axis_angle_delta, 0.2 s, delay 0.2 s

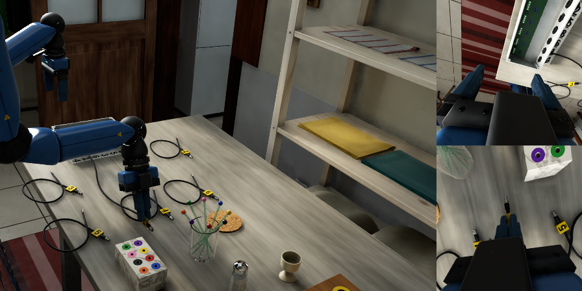R 418 -286 51, -6 -41 -91, -99 13 1, 6. L 444 300 183, 0 0 -100, 0 -100 0, 94. Camera -159 -1146 790, 61 65 -45, 76 -64 10

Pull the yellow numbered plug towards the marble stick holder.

right position: -0.9 -6.4 -0.5; rotation: -0.77 -0.63 0.04 0.4; gripper: 0.0
left position: 0.0 0.0 0.0
